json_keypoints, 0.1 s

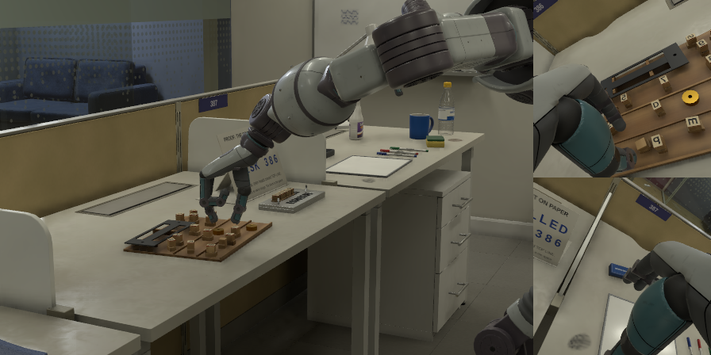R 647 -248 288, 0 0 -100, 100 0 0, 119, tips 21 -14 152, 30 130 154, 6 130 155. L 567 589 84, 0 1 -100, -90 -44 0, 15, tips 21 -34 153, 23 -83 155, 8 -54 93. Base. Camera -602 2032 555, 58 -79 -20, -81 -59 0
{"right": {"points": [647.2, -248.7, 407.8, 577.7, -248.5, 287.8, 716.7, -248.5, 287.8], "thumb": [21.3, -13.6, 151.9], "index": [30.0, 129.6, 153.6], "middle": [5.7, 130.3, 154.5]}, "left": {"points": [567.2, 587.6, 203.8, 551.4, 581.2, 83.8, 582.5, 596.5, 83.9], "thumb": [21.5, -33.6, 153.4], "index": [22.7, -82.9, 154.9], "middle": [8.4, -54.3, 93.0]}, "base": [0.0, 0.0, 0.000]}

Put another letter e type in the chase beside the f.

{"right": {"points": [647.4, -248.6, 407.7, 577.9, -248.4, 287.8, 716.9, -248.6, 287.7], "index": [30.0, 129.5, 153.6]}, "left": {"points": [551.6, 634.5, 195.8, 536.9, 628.4, 75.6, 567.9, 644.2, 76.1], "thumb": [21.6, -33.4, 153.4], "index": [22.5, -82.8, 154.9], "middle": [8.0, -53.8, 92.3]}}
